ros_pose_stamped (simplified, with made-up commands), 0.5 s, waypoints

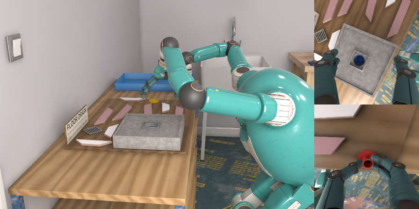R 354 -410 35, -1 -1 -100, -2 -100 1, 16, tips 0 -16 145, 12 17 146, -12 17 146. L 504 -25 189, 18 -31 -93, -97 -21 -11, 126, tips 0 75 145, 12 -74 147, -12 -74 147. Base. Camera 526 1459 628, -1 -95 -31, -100 1 -2
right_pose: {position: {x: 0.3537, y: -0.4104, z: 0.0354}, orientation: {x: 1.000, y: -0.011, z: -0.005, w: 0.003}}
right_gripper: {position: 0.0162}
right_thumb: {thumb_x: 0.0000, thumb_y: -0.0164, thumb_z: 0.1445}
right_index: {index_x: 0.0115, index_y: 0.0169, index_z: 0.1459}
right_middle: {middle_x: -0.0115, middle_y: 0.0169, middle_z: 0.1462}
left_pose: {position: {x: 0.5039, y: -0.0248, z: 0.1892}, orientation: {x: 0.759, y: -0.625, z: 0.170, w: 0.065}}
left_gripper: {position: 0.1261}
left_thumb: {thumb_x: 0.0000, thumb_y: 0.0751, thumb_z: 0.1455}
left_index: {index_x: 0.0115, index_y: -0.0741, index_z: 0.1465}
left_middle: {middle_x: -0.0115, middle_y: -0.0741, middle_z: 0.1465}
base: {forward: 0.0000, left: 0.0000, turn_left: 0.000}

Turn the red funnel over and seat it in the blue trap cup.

right_pose: {position: {x: 0.3537, y: -0.4103, z: 0.0353}, orientation: {x: 1.000, y: -0.011, z: -0.005, w: 0.003}}
right_gripper: {position: 0.0017}
right_thumb: {thumb_x: 0.0000, thumb_y: -0.0031, thumb_z: 0.1380}
right_index: {index_x: 0.0115, index_y: 0.0052, index_z: 0.1419}
right_middle: {middle_x: -0.0115, middle_y: 0.0051, middle_z: 0.1422}
left_pose: {position: {x: 0.4905, y: -0.0658, z: 0.1943}, orientation: {x: 0.712, y: -0.680, z: 0.175, w: -0.020}}
base: {forward: 0.0001, left: -0.0002, turn_left: 0.000}
